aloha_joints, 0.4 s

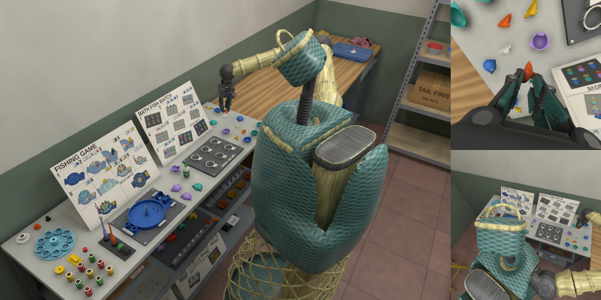R joints 119 49 54 111 -85 -71 80, 725 -261 132, 12 -6 -99, 40 92 -1, 20. Torso joints 622. Camera -512 903 1137, 57 -55 -61, -67 -74 3
[2.073, 0.856, 0.946, 1.939, -1.489, -1.231, 1.397, 0.18, 0.622]

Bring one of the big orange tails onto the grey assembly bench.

[1.987, 0.815, 0.881, 1.918, -1.708, -1.129, 1.622, 0.11, 0.622]
